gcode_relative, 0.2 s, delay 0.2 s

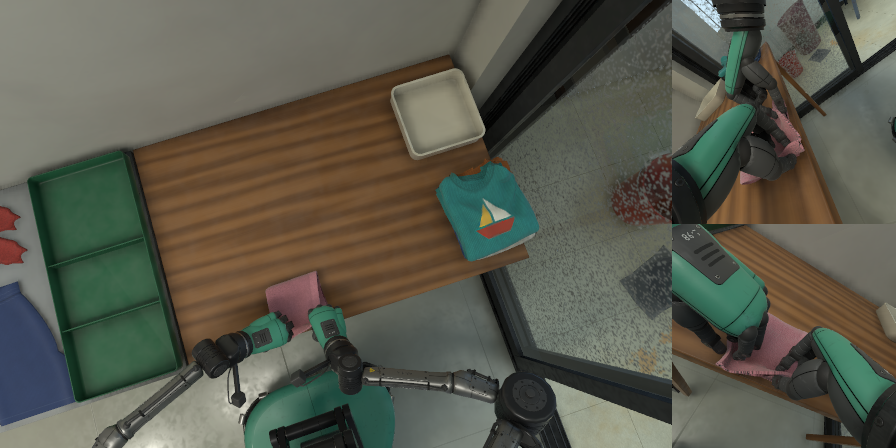R 431 -125 34, 5 20 -98, 100 -6 4, 0, tips 16 36 125, 17 54 126, 6 45 65, -10 42 58, -22 41 52. L 433 -43 29, 6 -13 -99, -1 99 -13, 4, tips 15 -32 124, 16 -58 126, 6 -43 74, -9 -40 66, -21 -39 60. Base. Camera 465 -191 1164, 16 -5 -99, -32 -95 0

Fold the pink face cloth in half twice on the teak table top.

T1 G91 G1 X0.0 Y0.0 Z0.0 A0.0 B0.0 C0.0 S0.2
T2 G91 G1 X-0.1 Y-0.2 Z0.5 A0.5 B-0.3 C0.1 S0.0
T2 M100 (thumb) 0.0 -2.8 0.2
T2 M100 (index) 0.5 2.4 -0.3
